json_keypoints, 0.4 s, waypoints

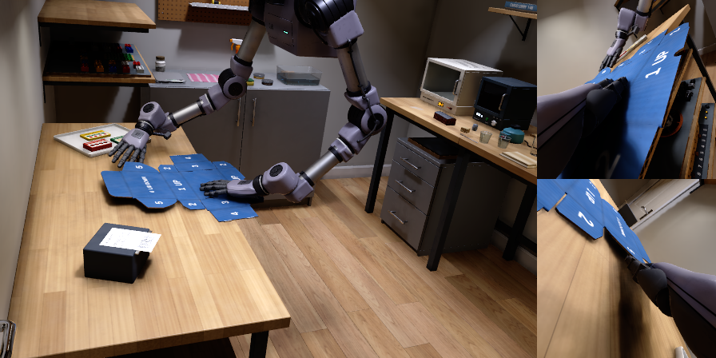R 505 -189 797, 39 14 -91, 33 90 28, 28, tips 55 104 75, 30 140 101, 5 153 102, -20 144 97, -44 120 88. L 222 102 771, 25 -20 -95, -71 63 -32, 33, tips 55 -104 74, 31 -147 92, 5 -158 96, -21 -148 93, -44 -122 85. Base. Camera 652 1407 1485, -36 -84 -40, -93 34 11
{"right": {"points": [458.4, -204.9, 906.3, 497.4, -210.3, 790.4, 513.2, -166.9, 803.6], "thumb": [55.4, 103.9, 74.6], "index": [29.9, 140.3, 100.8], "middle": [5.0, 153.4, 102.0], "ring": [-20.1, 144.4, 97.4], "little": [-43.7, 119.7, 88.5]}, "left": {"points": [192.1, 126.2, 884.3, 202.7, 119.0, 762.0, 240.8, 85.5, 779.0], "thumb": [55.2, -104.1, 74.1], "index": [30.8, -146.9, 91.7], "middle": [5.0, -158.2, 95.7], "ring": [-20.5, -148.4, 92.7], "little": [-44.4, -122.5, 85.0]}, "base": [0.0, 0.0, 0.000]}

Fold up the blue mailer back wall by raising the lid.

{"right": {"points": [457.0, -210.6, 907.9, 501.8, -215.2, 793.9, 514.2, -169.0, 807.8], "thumb": [55.4, 104.3, 74.8], "index": [31.1, 146.5, 90.9], "middle": [5.0, 153.1, 102.5], "ring": [-19.8, 144.2, 97.9], "little": [-44.3, 121.1, 86.2]}, "left": {"points": [202.6, 122.4, 875.9, 210.9, 113.9, 754.9, 238.3, 88.4, 764.8], "thumb": [55.2, -103.5, 74.9], "index": [29.8, -139.4, 101.6], "middle": [5.0, -148.8, 106.7], "ring": [-19.5, -140.8, 102.2], "little": [-44.4, -122.4, 83.6]}, "base": [0.6, 0.4, 0.000]}
